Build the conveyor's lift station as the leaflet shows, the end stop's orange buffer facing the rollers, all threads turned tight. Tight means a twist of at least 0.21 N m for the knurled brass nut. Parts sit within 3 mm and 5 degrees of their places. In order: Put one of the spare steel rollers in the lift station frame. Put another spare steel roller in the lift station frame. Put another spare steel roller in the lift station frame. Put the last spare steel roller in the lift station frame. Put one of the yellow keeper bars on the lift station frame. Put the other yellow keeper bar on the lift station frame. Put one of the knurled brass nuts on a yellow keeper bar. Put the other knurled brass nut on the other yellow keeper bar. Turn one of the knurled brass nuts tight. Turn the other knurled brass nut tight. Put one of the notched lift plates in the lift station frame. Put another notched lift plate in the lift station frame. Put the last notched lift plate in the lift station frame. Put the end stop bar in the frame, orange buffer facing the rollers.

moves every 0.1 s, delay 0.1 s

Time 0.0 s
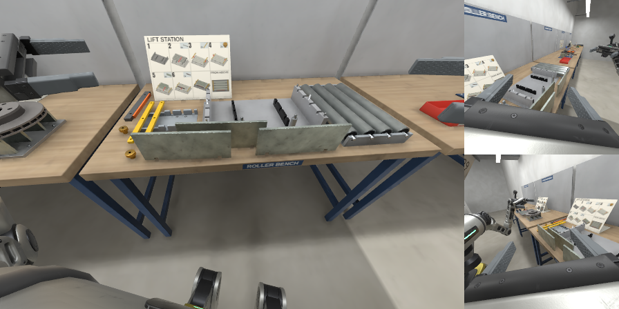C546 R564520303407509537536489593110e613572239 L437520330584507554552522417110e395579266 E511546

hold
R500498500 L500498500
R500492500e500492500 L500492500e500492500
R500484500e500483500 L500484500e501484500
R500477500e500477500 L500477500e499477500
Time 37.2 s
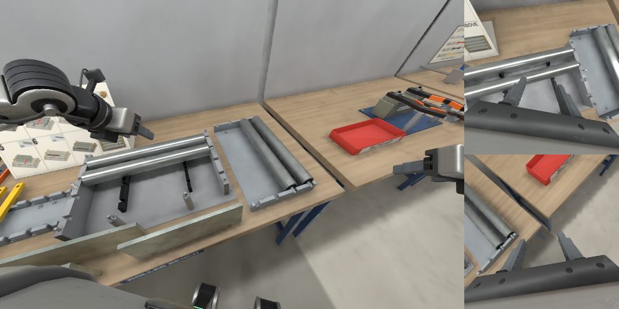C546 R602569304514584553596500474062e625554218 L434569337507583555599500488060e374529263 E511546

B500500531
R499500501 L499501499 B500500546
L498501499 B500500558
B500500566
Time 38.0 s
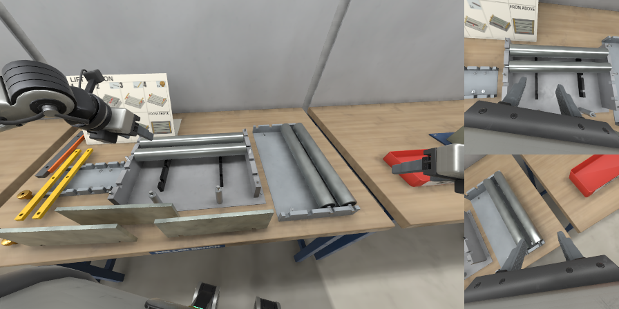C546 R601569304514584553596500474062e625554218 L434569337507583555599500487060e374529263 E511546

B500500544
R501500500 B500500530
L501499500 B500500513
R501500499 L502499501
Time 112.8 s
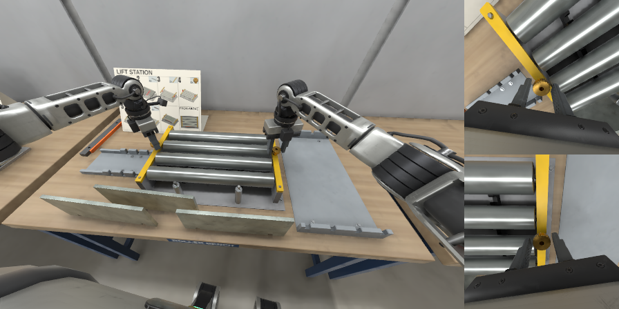C546 R540600352500600500597500526041e576551290 L426600361500600500569500428041e394540296 E511546

R500500500499448500500 L500500500500446500500
R500500500499447500500e500498500 L500500500500446500500e500498501
R500499500500447500500 L500500500500446500500
R500500500500447500500 L500500500500446500500
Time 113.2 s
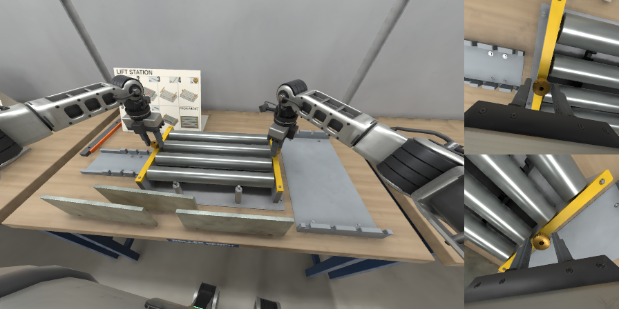C546 R540600352500600500550500587041e577549291 L426600361500600500600500499041e394541296 E511546

R501500500499447500500 L500500500500446500500
R500500500499447500500 L500500500500446500500
R500500500499447500500 L500500500500447500500
R500500500500447500500 L500500500500447500500
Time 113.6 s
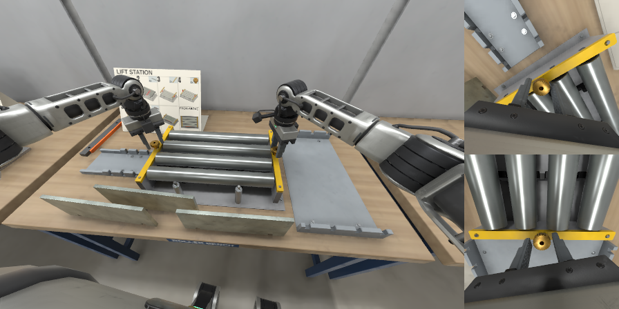C546 R540600352501600500474501597041e577547291 L426600361500600500570500571041e394541296 E511546

R500500500500447501500 L500500500500446500500
R500500500499447500500 L500500500500446500500
R500500500499447500500 L500500500500446500500
R500500500500447500500 L500500500500446500500e500499500
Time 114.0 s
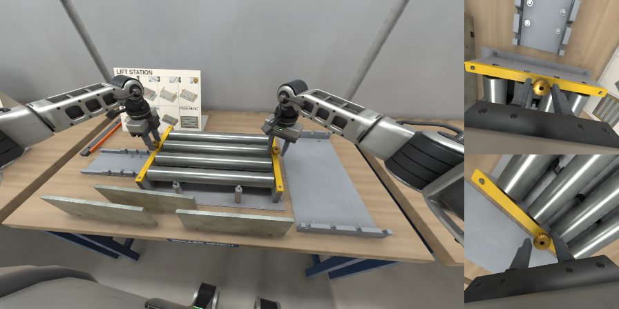C546 R540600352500600500414500550041e578545291 L426600361500600500499500600041e394542296 E511546

R500500500500451500500 L500500500500450500500
R500500500500469500500 L500500500500468499500
R500500500500488500500
L499500500500498500500
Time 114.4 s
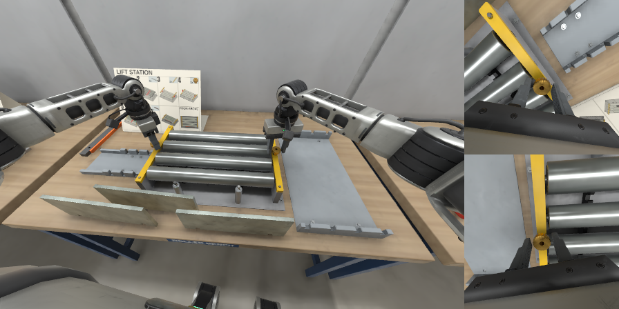C546 R540600352500600500401500487041e579543292 L426600361500600500437500578041e394542296 E511546

R500500500500501500483 L500500500500500500483
L500500500
hold
hold
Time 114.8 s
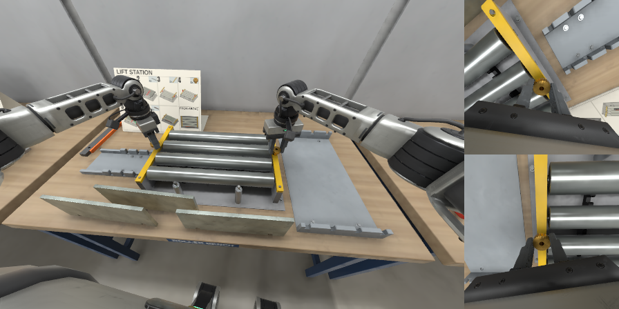C546 R540600352500600500401500486031e579543291 L426600361500600500436500577032e394542296 E511546

R500500501500503500500 L500500500500504500500
R500500501500522500500e498503500 L500500500500522500500
R501500500500542500490 L500500500500542500490
R501500500500552500500 L500500500500552500500
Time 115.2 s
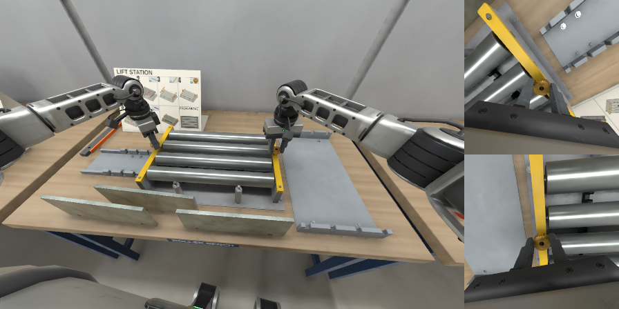C546 R540600352500600500400500498031e578544292 L426600361500600500447500585032e394542296 E511546

R501500500500554500500 L500500500500554501500
R501500500500555500500 L500500500500554501500
R501500500500555500500e498507499 L500500500500554500500
R501500500501554500500 L500500500500554500500
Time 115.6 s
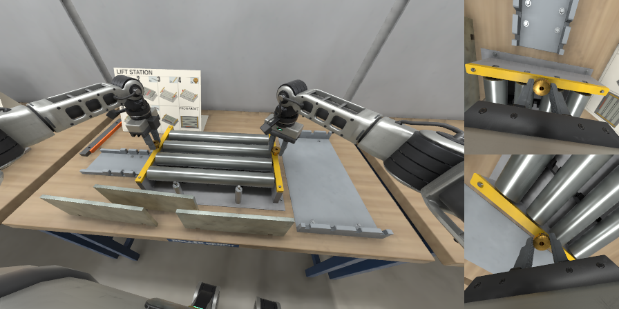C546 R540600352500600500428500569031e578545291 L426600361500600500522500598031e394542296 E511546

R501500500501554500500 L500500501500554500500
R501500500500555500500 L500500501500554500500
R501500500500555500500 L500500501501554500500
R501500500500554499500 L500500501501554500500
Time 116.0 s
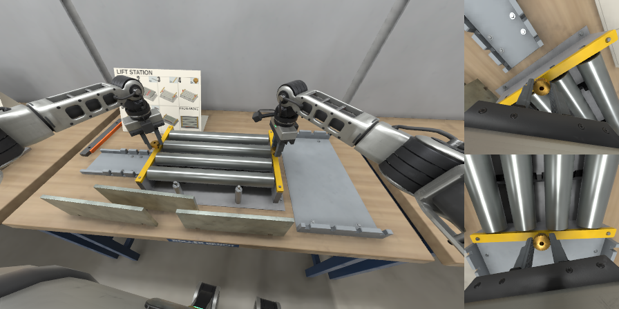C546 R540601352500600499499501600031e577548291 L426600361500600500585500553031e394541296 E511546

R501500500500554499500 L500500501500554500500
R501500500501554500500 L500500501500554500500e500496501
R501500500501554500500 L501500501501554500500
R501500499500554499500 L501500501501554500500
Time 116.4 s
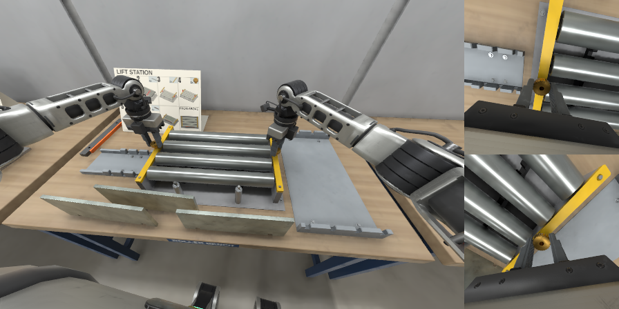C546 R540600352499600500571501570031e577549291 L426600361500600500597500476031e394541297 E511546

R501500499500554499500e496507499 L501500501500554500500
R500500499500554499500 L501500501500554500500
R500500499500554500500 L501500501500554499500
R500500499500554500500 L501500501500554499500
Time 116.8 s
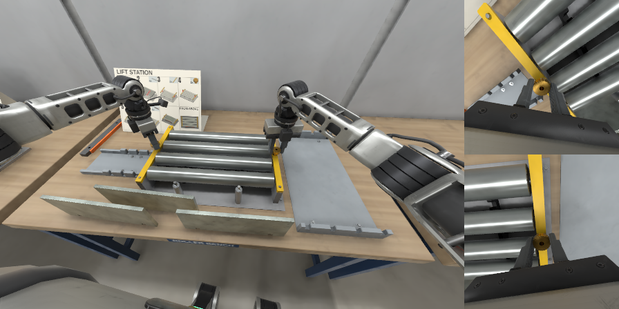C546 R540601352499600500600501508031e576552290 L426600361500600500559500419031e394540297 E511546

R500500499500554500500 L501500501500554499500
R500500499500554500500 L501500500500554500500
R500500499500554500500 L501500500500554500500
R500500500500554500500e494508499 L501500500500555500500
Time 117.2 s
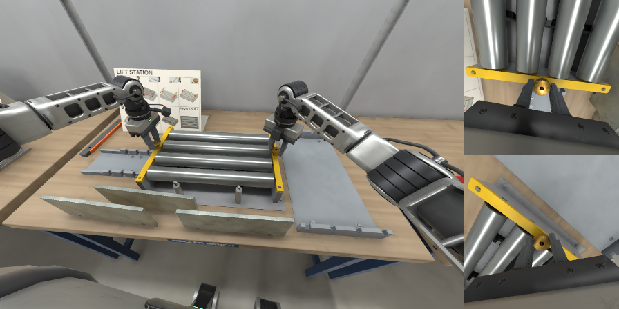C546 R540601352499600500568501427031e575555290 L426601361500600500474500403031e394540297 E511546

R500500500500554500500 L501500500500555500500
R500500500500554500500 L501500500500554499500
R500500500500554500500 L501500500500554500500
R500500500500554500500 L501500500500554500500
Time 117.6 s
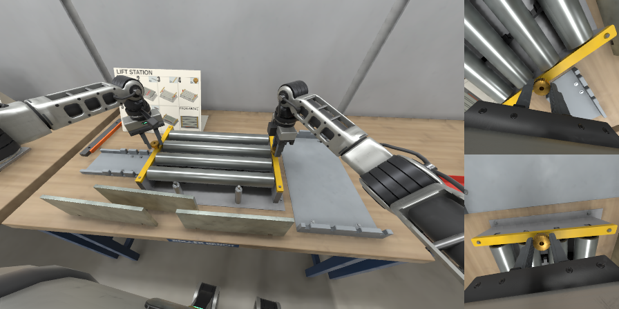C546 R540601352500600500505500400031e572557289 L426600361500600500418500443031e394540297 E511546

R500500500500550499510 L501500500500550500510
R500500500500532499500 L501500500500532500500
L500500500
L499500500500502500500
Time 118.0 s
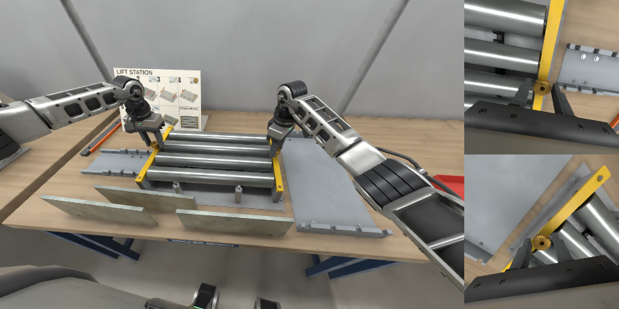C546 R540601352500600500434500424041e570559289 L426601361500600500401500516041e394539297 E511546

hold
hold
hold
R500500500500478500500 L500500500500477500500e500496501
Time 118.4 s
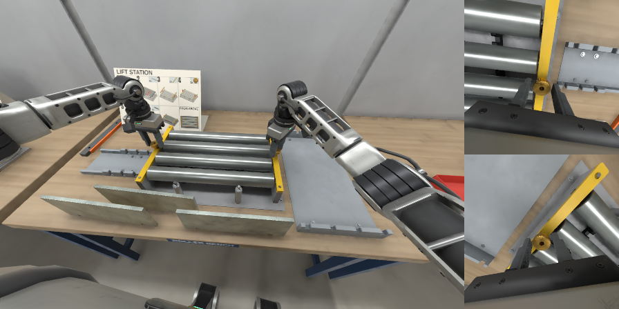C546 R540601352501600500433500425041e570559289 L426601361500600500402500518041e394539297 E511546

R500500500500456500500 L500500500500455500500
R500500500500447501500 L500500500500447500500
R499500500500446501500e505496500 L500500500500447500500
R500500500500446500500 L500500500500446500500
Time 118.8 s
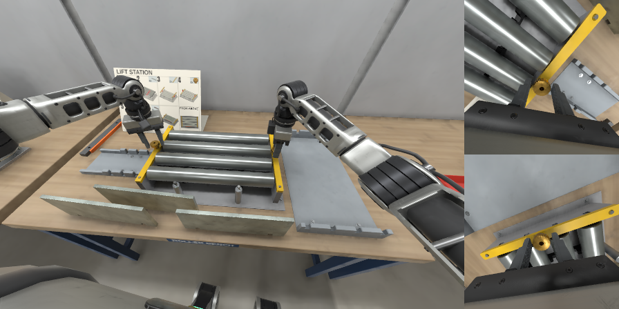C546 R540601352500600500488500401041e572557289 L426600361500600500409500458041e394539297 E511546

R500500500500446500500 L500500500500446500500
R500499501500446500500 L500501500500446500500
R500500500500446500500 L500500500500446499500
R501500500500446500500 L500500500500446499500
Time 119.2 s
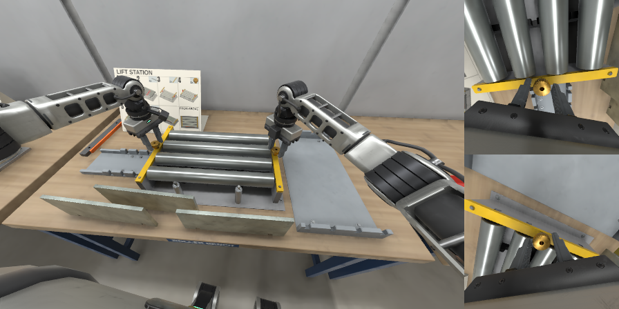C546 R540601352500600500563501423041e574555289 L426601361500600500467500406041e394539297 E511546

R501500500499446500500 L500500500500446500500
R500500500499446500500 L501500500500446500500
R499500500500446500500e501497501 L500500500500446500500
R500500500500446500500 L499500500500446500500
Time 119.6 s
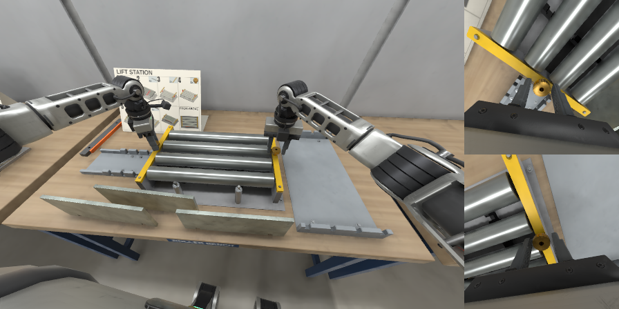C546 R540601352500600500600500491041e576552290 L426601361501600500544500410041e394540297 E511546

R500500500500446500500 L500500500500446500500
R500500500500446500500 L500500500500446500500
R500500500499446500500 L500500500500446500500
R500500500499446500500 L500500500500446500500e500497501
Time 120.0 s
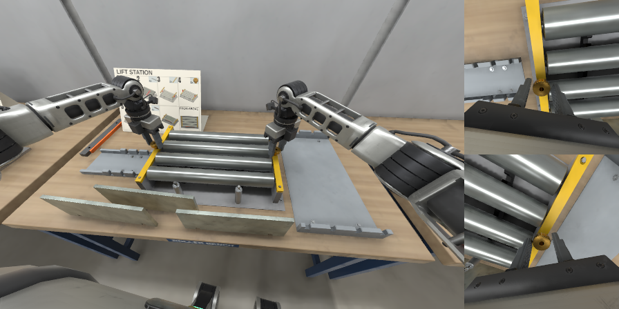C546 R540601352500600500576500565041e577550290 L426601361500600500595500469041e394541296 E511546

R500499500500446500500 L500500500500446500500
R501499500500446500500 L500499500500446500500
R500500500499446500500 L500500499499446500500
R500500500499446500500 L500500500499446500500
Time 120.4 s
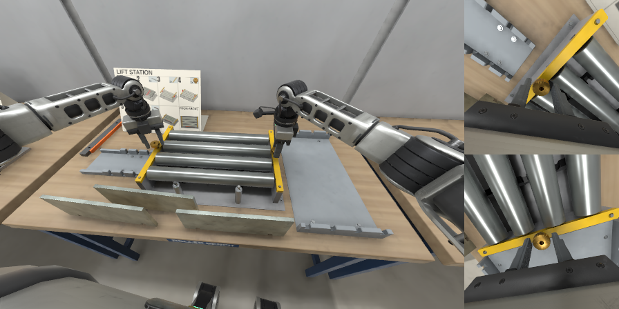C546 R540601352500600500506500600041e577548291 L426600361500600500588500547041e394541296 E511546

R500500500500446500500 L500500500500446500500
R500500500500446500500 L500500500500447500500
R500500500499446500500e500498500 L500500500500447500500
R500500500499446500500 L500500500500446500500
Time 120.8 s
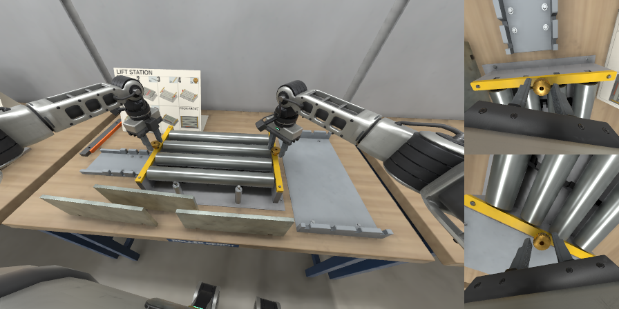C546 R540601352501600500432500574041e578545291 L426600361500600500529500596041e394541296 E511546

R500500500499446500500 L500500500500446500500
R500500500500446500500 L500500500500446500500
R500500500500450500500 L500501500500449500500
R500500500499469500500 L500500500500468500500
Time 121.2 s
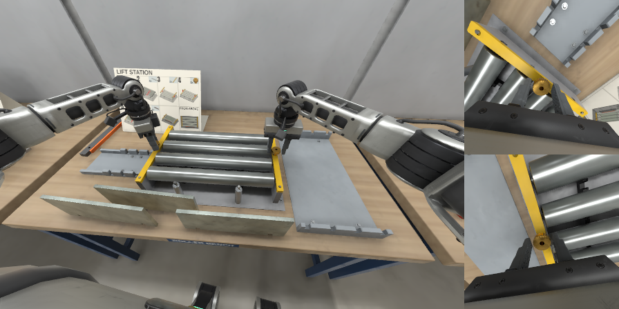C546 R540601352500600500400500504041e578544291 L426600361500600500452500588041e394542296 E511546

R500500500499488500500 L500500500
R500500500500498500500
R500500500500500500483 L500500500500500500483
hold
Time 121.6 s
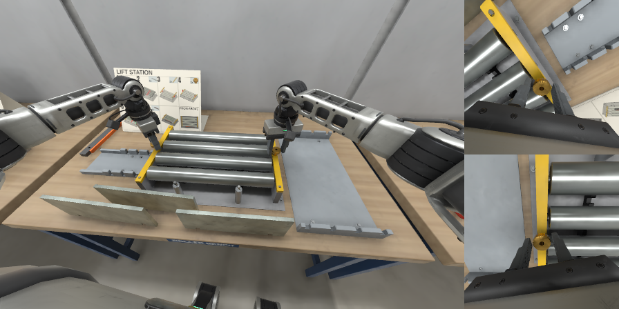C546 R540601352500600500401500485041e578544292 L426601361500600500436500577041e394543296 E511546

hold
L500500500
R500500500500504500500 L500500500500504500500
R500500500501523500500 L500500500500522500500
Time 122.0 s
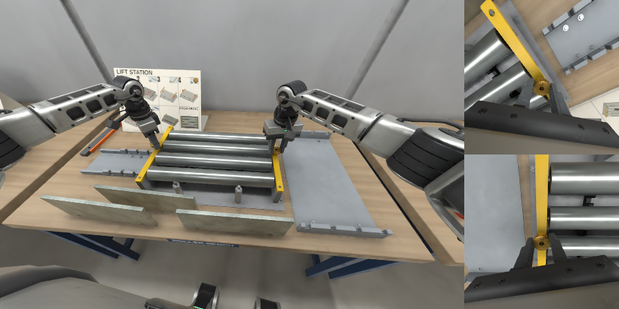C546 R540601352500600500401500485031e578544292 L426601361500600500436500577032e394543296 E511546

R500500500501542500490 L500500500500542500490
R501500500500552500500e499505499 L500500500500552500500
R501500500500554500500 L500500500500554500500
R501500500500554500500 L500500500500554500500
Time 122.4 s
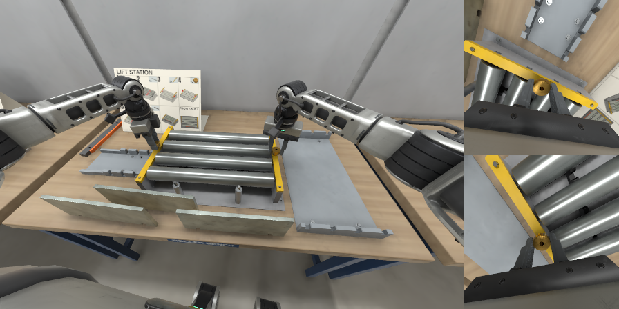C546 R540601352500600500406500535031e578545291 L426601361500600500482500598032e394542296 E511546

R501500500500554500500 L500500500500554500500e500494502
R501500500500554500500 L500500500500554500500
R501500500501554499500 L500500501500554500500
R501500500501554499500 L500500501500554500500
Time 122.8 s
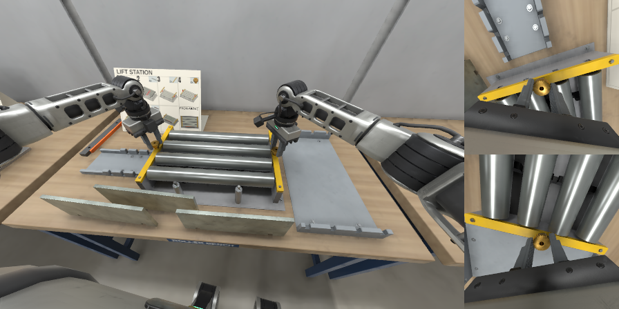C546 R540601352500600499469500595031e578546291 L426601361500600500566500575032e394541296 E511546

R501500500500554500500e498507499 L500500501500554500500
R501500500500554500500 L500500501501554500500
R501500500500554500500 L500500501501554500500
R501500500501554500500 L500500501500554500500
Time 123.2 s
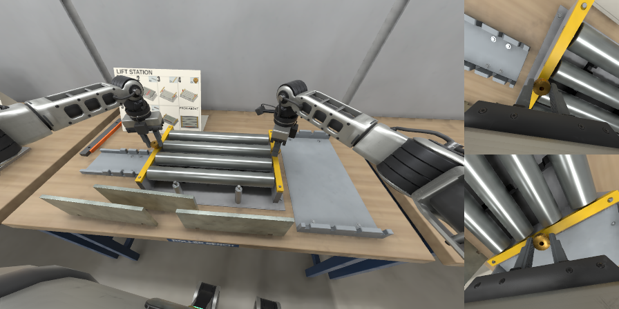C546 R540601352500600499546501589030e577548291 L426600361500600500600500506032e394540296 E511546

R501500500501554500500 L501500501500554500500
R500500500500554500500 L501500501501554500500
R500500500500554500500 L501500501501554500500
R500500500500554500500 L501500501500554500500
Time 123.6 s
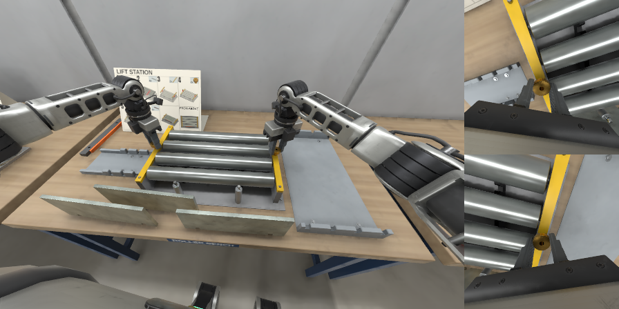C546 R540601352499600500596501529030e577550290 L426601361500600500574500433032e394540297 E511546

R500500500500554500500e496508498 L501500501500554500500
R500500500500554500500 L501500501500554499500
R500500500500554500500 L501500500500554499500
R500500500500554500500 L501500500500555499500
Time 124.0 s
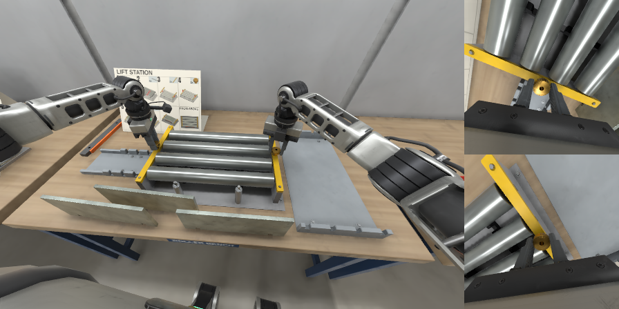C546 R540601352499600500587501451030e575553290 L426601361500600500504500400032e394540297 E511546

R500500500500554500500 L501500500500555500500
R500500500500554500500 L501500500500554500500
R500500500500554499500 L501500500500554500500
R500500500500554499500e492509498 L501500500500554500500
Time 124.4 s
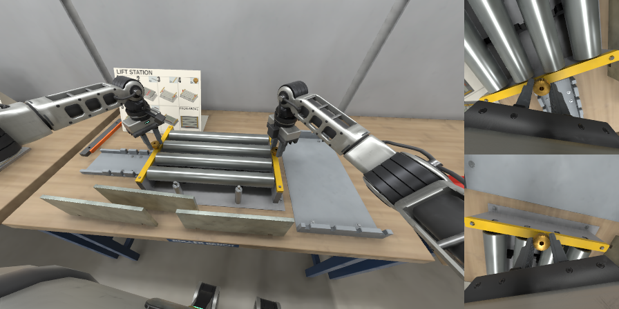C546 R540601352500600500526500403030e574556289 L426601361500600500431500428032e394540297 E511546

R500500500501554500500 L501500500500554500500
R500500500501554500500 L501500500500554500500e500496501
R500500500501551500510 L501500500500551500510
R500500500500532500500 L500500500500532500500
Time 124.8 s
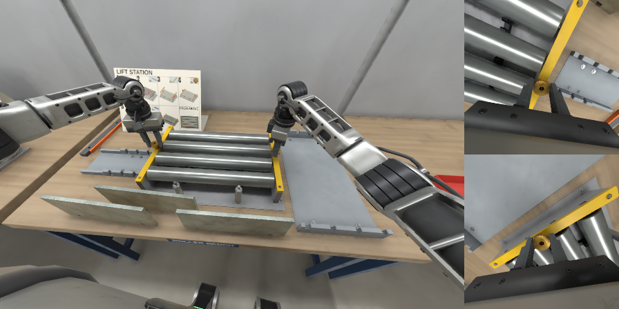C546 R540601352500600500449500414030e571559289 L426601361500600500400500499032e394539297 E511546

R500500500500512500500 L500500500500512500500
R500501500
hold
hold
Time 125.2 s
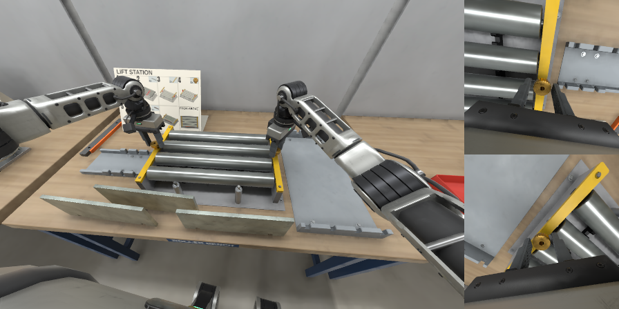C546 R540601352500600500433500425040e570560289 L426601361500600500402500518042e394539297 E511546

hold
hold
R500500500500478500500 L500500500500478500500
R500500500500455500500 L500500500500455500500
R500499500500446500500 L500500500500446500500
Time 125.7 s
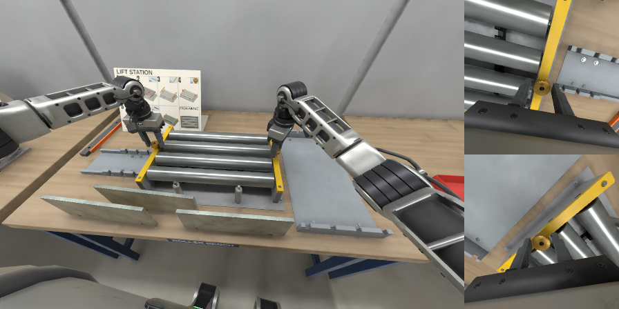C546 R540601352500600500443500418040e570559289 L426601361500600500400500506042e394539297 E511546

R500499500500446500500 L500500500500446500500
R500500500500446500500 L500500500500446500500
R500500500500446500500 L500500500500446499500
R500500500499446500500 L500500500500446499500
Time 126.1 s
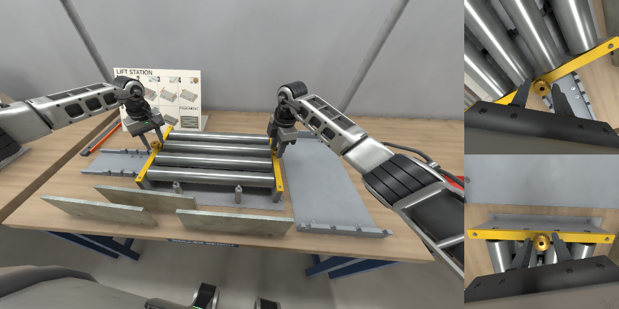C546 R540601352500600501529501404040e573556289 L426601361500600500433500426042e394540297 E511546

R500500500499447500500 L500500500500446500500
R500500501500447500500 L500500500500447500500e499498499
R500500500500446500500 L500500500500447500500
R500499500499446500500 L500500500500446500500
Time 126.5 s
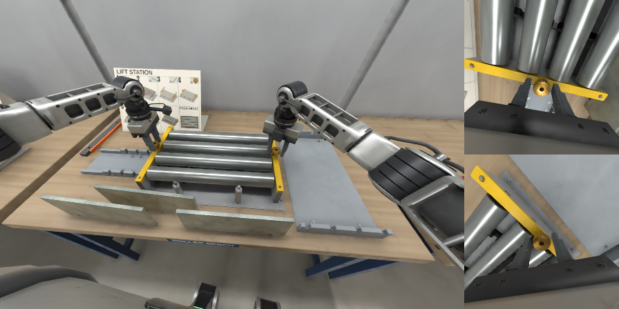C546 R540601352500600500588500453040e575553290 L426601361500600500506500400042e394540297 E511546

R500500500499446500500e501497500 L500501500500446500500
R500500500499446501500 L500500500500446500500
R500500500500446501500 L500499500500446500500
R500500500500446500500 L500500500500446500500
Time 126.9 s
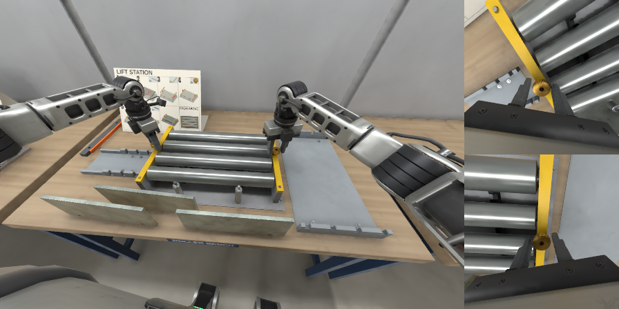C546 R540601352500600499595501531040e576551290 L426601361500600500576500435042e394540297 E511546

R500500500500446500500 L500500500500446500500
R500500500500446500500 L500500500500446500500
R501500500500446500500 L500500500500446500500
R500500500499446500500 L500500500500446500500
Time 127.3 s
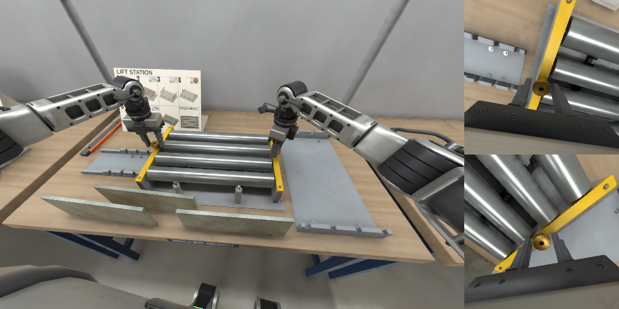C546 R540601352500600500544500590040e577549291 L426601361500600500600500508042e394541296 E511546

R500500500499447500500 L500500500500446500500e499498499
R500500500500447500500 L500500500500446500500
R501500500500446500500 L500500500500446500500
R500500500499446500500 L500500500499446500500
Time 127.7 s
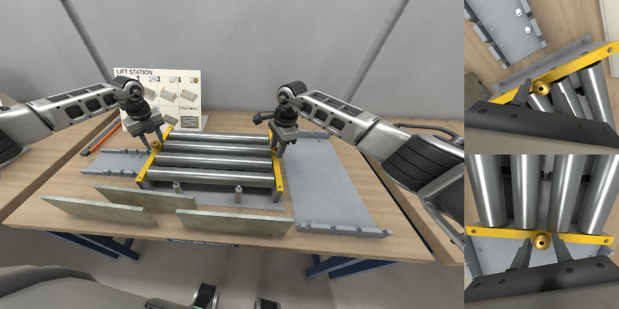C546 R540601352500600500467500594040e578546291 L426601361500600501563500577042e394541296 E511546

R499500500499446500500 L500500500500446500500
R499499500500446500500e500499501 L500500500500446500500
R500499500500446500500 L500500500500447500500
R501500500499446500500 L500500500500446500500
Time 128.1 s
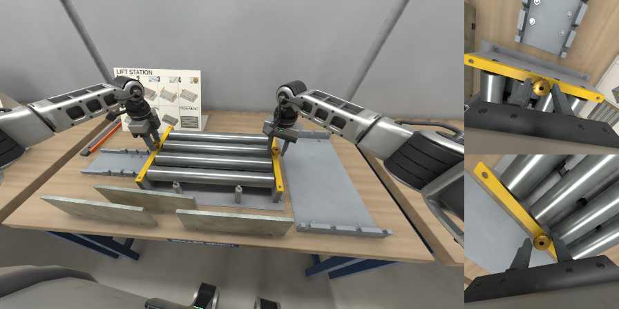C546 R540601352501600500409500542040e578545291 L426601361500600500489500599042e394542296 E511546

R500500501499450500500 L500500500500450500500
R500500500500468500500 L500500500500468500500
hold
hold
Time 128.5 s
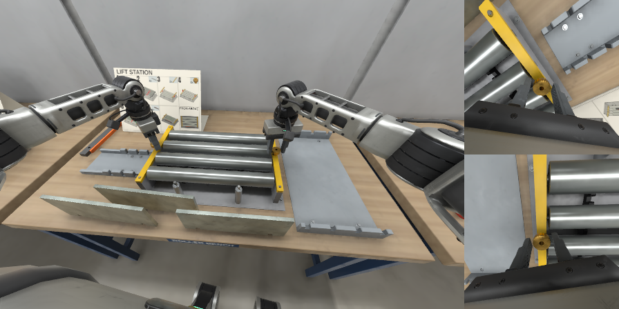C546 R540601352500600500401501485040e578544292 L426601361500600500436500577042e394543296 E511546

R500500500500500500483 L500500500500500500483
hold
hold
hold
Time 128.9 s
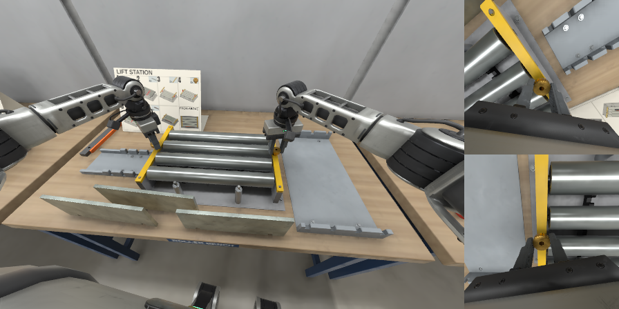C546 R540601352500600500401500485031e578544291 L426601361500600500436500577031e394543296 E511546

R501500500500504500500 L500500500500504500500
R501500500500523500490 L500500500500522500491
R500500500500542500500 L500500500500542500500
R500500500500552500500 L500500500500552500500
